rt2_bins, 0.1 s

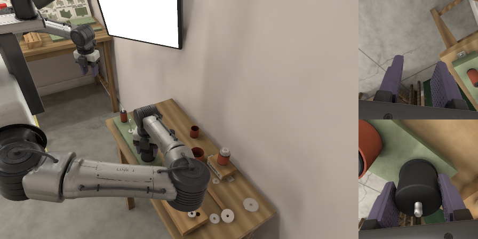R 410 -101 75, 0 0 -100, 74 -67 0, 53. L 350 350 189, 0 0 -100, 70 -72 0, 39. Base. Camera 131 -699 842, 42 61 -67, 85 -53 6

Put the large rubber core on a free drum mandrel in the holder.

0 128 128 128 128 128 128 72 128 128 128 128 128 128 149 128 128 128
